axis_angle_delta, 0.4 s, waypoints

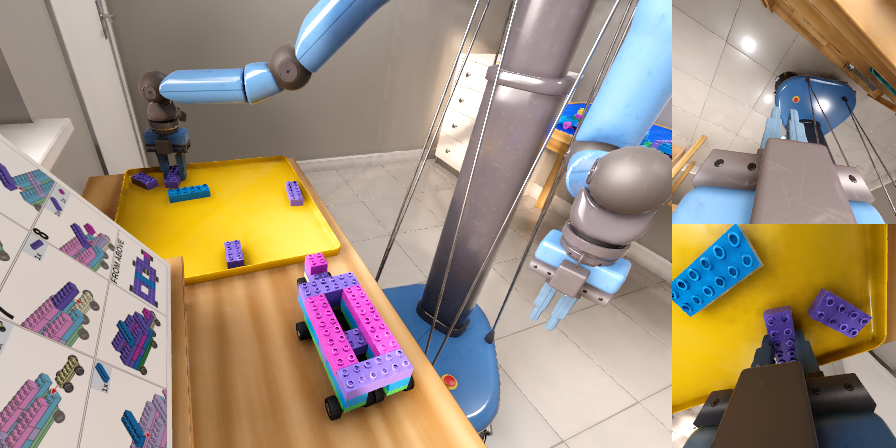R 459 -616 20, 0 0 -100, 79 -62 0, 31. L 292 261 94, 0 0 -100, 0 -100 0, 12. Base. Camera 773 262 472, -61 -55 -57, -70 71 7

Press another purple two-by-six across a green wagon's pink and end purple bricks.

right position: 0.0 0.0 1.3; gripper: 0.0
left position: 0.0 0.0 0.0
base: 0.0 0.0 0.0
